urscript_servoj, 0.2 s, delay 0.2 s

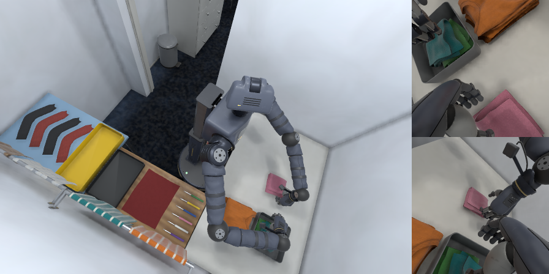R joints 63 51 -70 80 102 -68 -70, 560 -260 958, 9 -9 -99, 2 100 -8, 63, tips 15 8 124, 21 86 125, 4 86 125, -12 86 121, -27 88 109. L joints 68 -7 -82 44 69 -78 -28, 560 -50 891, -10 54 -84, -15 82 55, 55, tips 15 -12 124, 21 -81 125, 4 -82 125, -13 -82 122, -28 -84 109. Torso joints 781. Base. Camera 96 -499 2085, -12 37 -92, 82 56 12
servoj([1.1062, 0.8911, -1.2196, 1.4046, 1.7791, -1.1931, -1.2216]) # right
rq_move(88) # right
set_thumb([0.015, 0.008, 0.124]) # right
set_index([0.021, 0.086, 0.125]) # right
set_middle([0.004, 0.086, 0.125]) # right
set_ring([-0.012, 0.086, 0.121]) # right
set_little([-0.027, 0.088, 0.109]) # right
servoj([1.1937, -0.1291, -1.4376, 0.7673, 1.2122, -1.3640, -0.4937]) # left
rq_move(110) # left
set_thumb([0.015, -0.012, 0.124]) # left
set_index([0.021, -0.081, 0.125]) # left
set_middle([0.004, -0.082, 0.125]) # left
set_ring([-0.013, -0.082, 0.122]) # left
set_little([-0.028, -0.084, 0.109]) # left
set_torso([0.781])
set_base([0.000, 0.000, 0.0000])

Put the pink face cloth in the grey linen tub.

servoj([1.1011, 0.8561, -1.2181, 1.3859, 1.7885, -1.1975, -1.2224]) # right
rq_move(125) # right
set_thumb([0.015, 0.015, 0.124]) # right
set_index([0.021, 0.081, 0.125]) # right
set_middle([0.004, 0.082, 0.125]) # right
set_ring([-0.012, 0.084, 0.121]) # right
set_little([-0.028, 0.085, 0.109]) # right
servoj([1.2119, 0.1202, -1.3822, 1.1006, 1.2893, -1.3138, -0.4327]) # left
set_ring([-0.013, -0.081, 0.121]) # left
set_little([-0.027, -0.084, 0.109]) # left
